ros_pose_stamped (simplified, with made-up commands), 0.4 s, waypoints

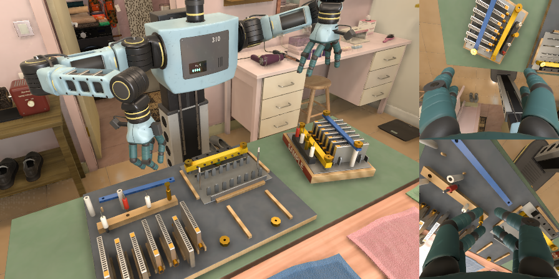R 372 -339 142, 7 6 -100, -62 78 0, 17, tips 19 -17 130, 19 16 130, -19 14 130, -19 -14 130. L 406 245 292, 0 0 -100, 0 -100 0, 112, tips 19 66 131, 19 -66 131, -19 -66 131, -19 66 131. Base. Camera 964 -510 607, -71 43 -56, 53 85 -3
right_pose: {position: {x: 0.3725, y: -0.3390, z: 0.1417}, orientation: {x: -0.327, y: 0.944, z: 0.016, w: 0.041}}
right_gripper: {position: 0.0172}
right_thumb: {thumb_x: 0.0186, thumb_y: -0.0172, thumb_z: 0.1305}
right_index: {index_x: 0.0186, index_y: 0.0162, index_z: 0.1297}
right_middle: {middle_x: -0.0186, middle_y: 0.0140, middle_z: 0.1298}
right_ring: {ring_x: -0.0186, ring_y: -0.0143, ring_z: 0.1296}
left_pose: {position: {x: 0.4064, y: 0.2451, z: 0.2919}, orientation: {x: -1.000, y: 0.000, z: 0.001, w: 0.000}}
left_gripper: {position: 0.1117}
left_thumb: {thumb_x: 0.0186, thumb_y: 0.0661, thumb_z: 0.1310}
left_index: {index_x: 0.0186, index_y: -0.0661, index_z: 0.1310}
left_middle: {middle_x: -0.0186, middle_y: -0.0661, middle_z: 0.1310}
left_ring: {ring_x: -0.0186, ring_y: 0.0661, ring_z: 0.1310}
base: {forward: 0.0000, left: 0.0000, turn_left: 0.000}

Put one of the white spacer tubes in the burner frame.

right_pose: {position: {x: 0.3786, y: -0.4225, z: 0.1247}, orientation: {x: -0.420, y: 0.906, z: 0.018, w: 0.040}}
right_gripper: {position: 0.0225}
right_thumb: {thumb_x: 0.0186, thumb_y: -0.0196, thumb_z: 0.1314}
right_index: {index_x: 0.0186, index_y: 0.0192, index_z: 0.1313}
right_middle: {middle_x: -0.0186, middle_y: 0.0193, middle_z: 0.1315}
right_ring: {ring_x: -0.0186, ring_y: -0.0198, ring_z: 0.1313}
left_pose: {position: {x: 0.4065, y: 0.2452, z: 0.2918}, orientation: {x: -1.000, y: 0.000, z: 0.000, w: 0.000}}
